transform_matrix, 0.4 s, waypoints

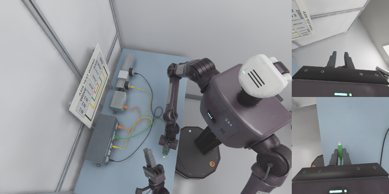R 350 -46 931, 39 36 -85, 68 -74 0, 13. L 469 -38 1341, -18 -86 47, -26 51 82, 24. Base. Camera 510 94 2149, -18 -41 -90, -88 47 -4
right matrix: 0.624 0.677 0.391 0.350 0.574 -0.736 0.358 -0.046 0.530 0.002 -0.848 0.931; gripper: 0.013
left matrix: 0.949 -0.259 -0.181 0.469 -0.027 0.505 -0.863 -0.038 0.315 0.823 0.472 1.341; gripper: 0.024
base: 0.000 0.000 0.000

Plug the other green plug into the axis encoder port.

right matrix: 0.557 0.703 0.442 0.355 0.548 -0.712 0.440 -0.082 0.624 -0.003 -0.782 0.961; gripper: 0.000
left matrix: 0.945 -0.181 -0.272 0.501 -0.233 0.210 -0.950 -0.097 0.229 0.961 0.156 1.259
